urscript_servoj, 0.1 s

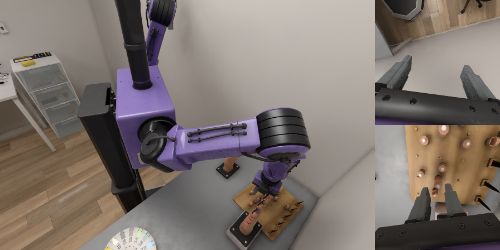R joints 127 28 9 106 118 35 -13, 461 -302 85, -1 1 -100, 57 -82 -1, 29. L joints 161 -17 -82 92 67 -128 -32, 250 499 598, 0 0 -100, 0 100 0, 94. Torso joints 787. Base. Camera 45 -566 816, 22 72 -66, 96 -28 1
servoj([2.2174, 0.4932, 0.1557, 1.8572, 2.0620, 0.6139, -0.2195]) # right
rq_move(176) # right
servoj([2.8057, -0.3007, -1.4352, 1.5996, 1.1754, -2.2259, -0.5563]) # left
rq_move(0) # left
set_torso([0.787])
set_base([0.000, 0.000, 0.0000])

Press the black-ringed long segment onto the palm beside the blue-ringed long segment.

servoj([2.2023, 0.4918, 0.1534, 1.8498, 2.0556, 0.5994, -0.2121]) # right
servoj([2.8055, -0.3010, -1.4357, 1.6003, 1.1746, -2.2250, -0.5576]) # left
set_base([0.000, 0.000, 0.0003])
